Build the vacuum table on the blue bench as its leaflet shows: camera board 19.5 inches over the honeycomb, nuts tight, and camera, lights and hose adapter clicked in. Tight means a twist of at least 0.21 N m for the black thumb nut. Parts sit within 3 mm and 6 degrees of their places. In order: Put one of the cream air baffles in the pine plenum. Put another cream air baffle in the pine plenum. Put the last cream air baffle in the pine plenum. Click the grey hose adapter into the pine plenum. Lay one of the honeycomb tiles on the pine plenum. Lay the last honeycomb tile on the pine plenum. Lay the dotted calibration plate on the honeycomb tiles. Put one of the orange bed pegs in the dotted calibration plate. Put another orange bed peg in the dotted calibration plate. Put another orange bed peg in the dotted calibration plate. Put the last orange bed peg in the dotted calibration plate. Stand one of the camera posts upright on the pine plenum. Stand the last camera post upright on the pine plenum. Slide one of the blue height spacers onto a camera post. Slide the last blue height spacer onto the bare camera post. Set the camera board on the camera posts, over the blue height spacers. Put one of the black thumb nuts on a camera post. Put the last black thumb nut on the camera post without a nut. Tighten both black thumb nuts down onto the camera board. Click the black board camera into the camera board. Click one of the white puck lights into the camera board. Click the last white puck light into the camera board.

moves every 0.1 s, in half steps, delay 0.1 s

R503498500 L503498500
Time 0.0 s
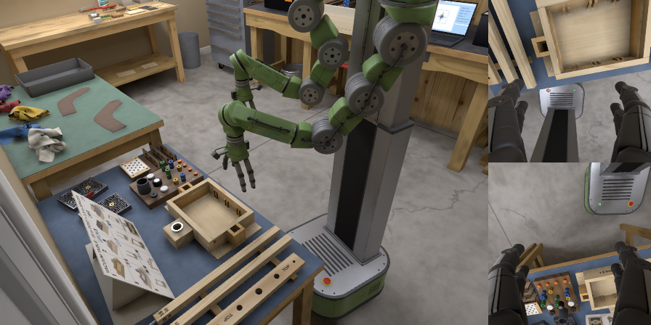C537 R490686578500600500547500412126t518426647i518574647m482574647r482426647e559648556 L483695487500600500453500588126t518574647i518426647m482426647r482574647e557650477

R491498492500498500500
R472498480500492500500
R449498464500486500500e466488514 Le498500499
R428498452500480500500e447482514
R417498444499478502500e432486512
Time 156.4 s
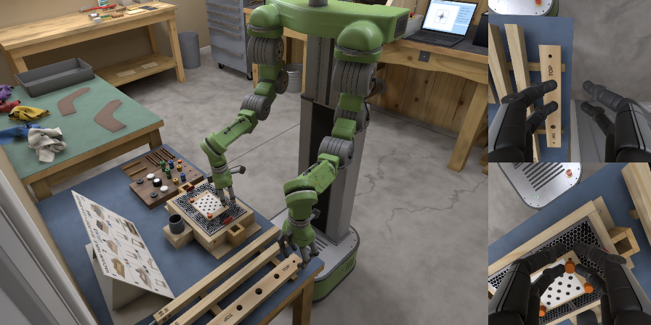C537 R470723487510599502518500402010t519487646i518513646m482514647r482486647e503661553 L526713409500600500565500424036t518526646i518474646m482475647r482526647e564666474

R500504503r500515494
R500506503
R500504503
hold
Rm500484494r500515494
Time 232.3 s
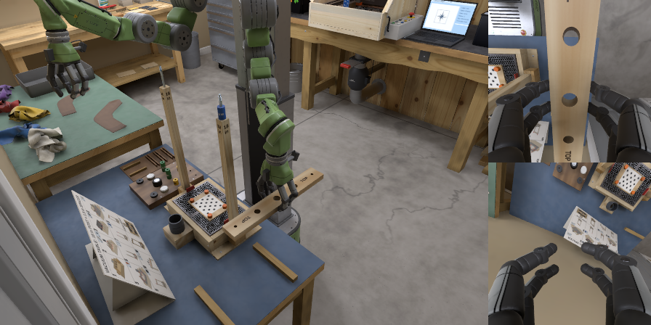C537 R360610494493599485594501465034t519475646i518525646m482525647r482475646e406581560 L513679436500600500565500424047t518532646i518468646m482468646r482532646e509627512

R563604553501450498500 Li502537485m502536487r502464487
R560606553501452498500 Li502537485m502536487r502464487
R558608552501452498500 Li502537485m502536487r502464487
R561608552501450498500 Li502537485m502536487r502464487
R563606553501452498500 Li502537485m502536487r502464487
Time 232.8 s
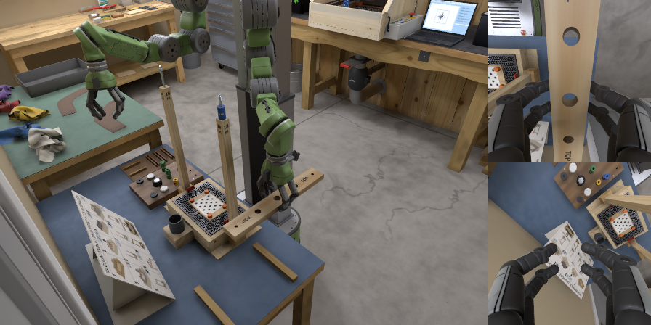C537 R377638508500599483600502509034t519475646i518525646m482525647r482475646e418606576 L513679436500600500565500424047t518532646i518468646m482468646r482532646e509626512

R560604553501452498500 Li502537485m502536487r502464487
R560604553501452498500 Li502537485m502536487r502464487
R561606552501452498500 Li502537485m502536487r502464487
R560606553501452498500 Li502537485m502536487r502464487
R557604554501454498500 Li502537485m502536487r502464487
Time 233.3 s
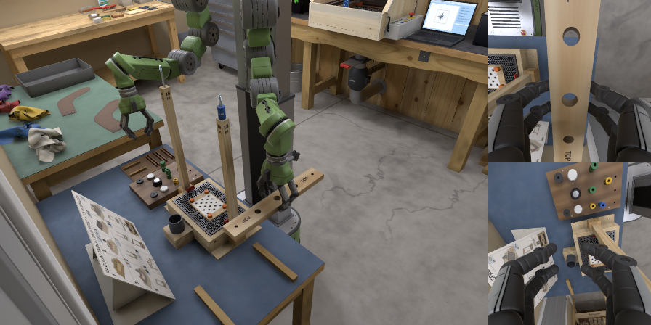C537 R394667521507599486585501553034t519475646i518525646m482525647r482475646e431626592 L513679436500600500565500424047t518532646i518468646m482468646r482532646e509626512

R558604552500454500500 Li502537485m502536487r502464487
R560604553500452500500 Li502537485m502536487r502464487
R560604553500452500500 Li502537485m502536487r502464487
R558602552498454499500 Li502537485m502536487r502464487
R554602548498456499500 Li502537485m502536487r502464487
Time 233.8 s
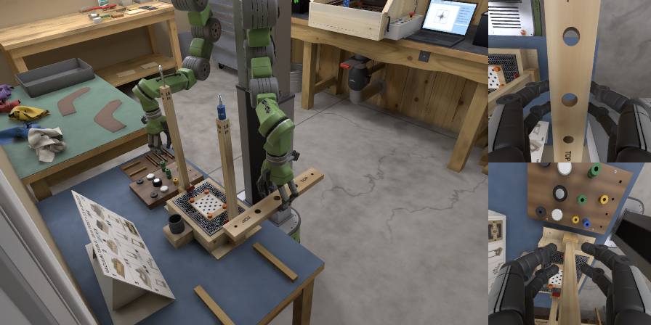C537 R410696535513599492553500584034t519475646i518525646m482525647r482475646e441638607 L513679436500600500565500424047t518532646i518468646m482468646r482532646e509626512

R546600542500464500500 Li502537485m502536487r502464487
R530594527499476502500 Li502537485m502536487r502464487
R516580515499488502500 Li502537485m502536487r502464487
R507558508 Li502537485m502536487r502464487
R502534504 Li502537485m502536487r502464487
